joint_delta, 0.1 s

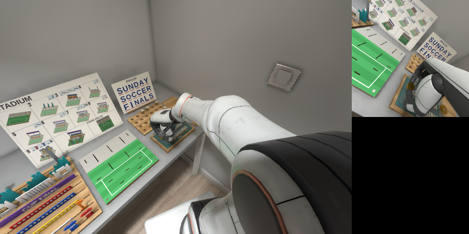R joints 12 -14 140 34 36 -78, 474 8 42, 0 0 -100, 92 40 0, 10, tips 24 44 155, 25 87 157, 9 63 98, -14 59 88, -31 58 80. Torso joints 370. Camera 16 125 637, 66 -27 -70, -38 -92 0

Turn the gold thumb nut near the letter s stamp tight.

R499499500499499502506t500497500i501504500m500500500r500500499l500500500
